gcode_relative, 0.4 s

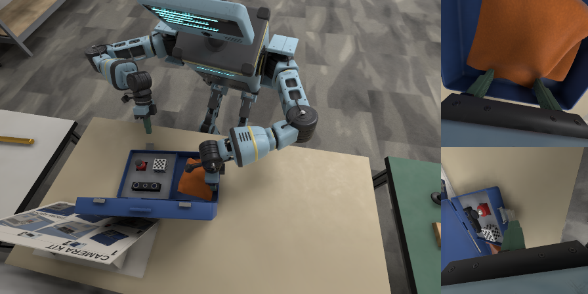R 496 -191 80, 48 16 -86, -82 -27 -51, 0. L 580 144 18, 1 0 -100, -95 -31 -1, 79. Base. Camera 852 303 823, -45 -20 -87, -36 93 -3

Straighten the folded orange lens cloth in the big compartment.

T2 G91 G1 X-6.5 Y-2.7 Z-0.4 A-0.1 B0.1 C0.1 S90.1
